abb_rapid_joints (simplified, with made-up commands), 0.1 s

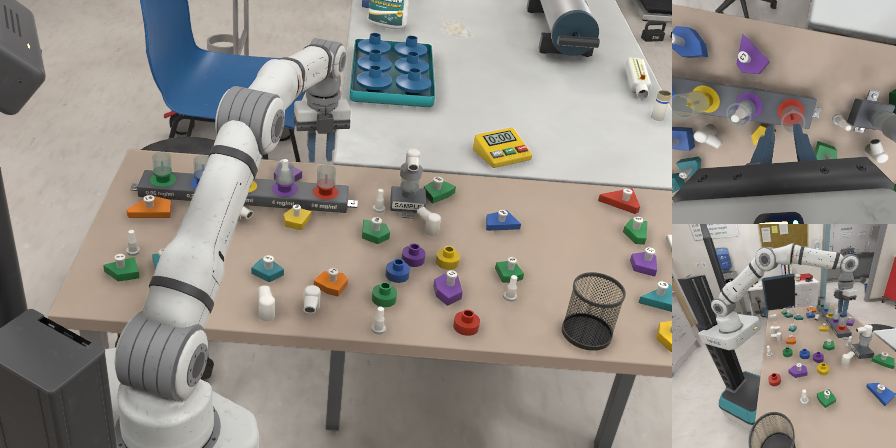R joints -14 50 53 0 76 -29, 742 164 124, 1 0 -100, 68 -73 1, 26. Torso joints 555. Base. Camera -646 -695 1109, 70 41 -58, 54 -84 5
MoveAbsJ [-13.5,50.0,53.2,-0.1,76.3,-29.3], v10, fine, tool0;
g_MoveTo 26.0;
Set_torso [555.2];
Set_base [0.0,0.0,0.0];

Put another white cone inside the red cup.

MoveAbsJ [-9.5,53.2,48.3,0.1,78.1,-50.2], v300, fine, tool0;
Set_base [-0.2,0.0,0.0];
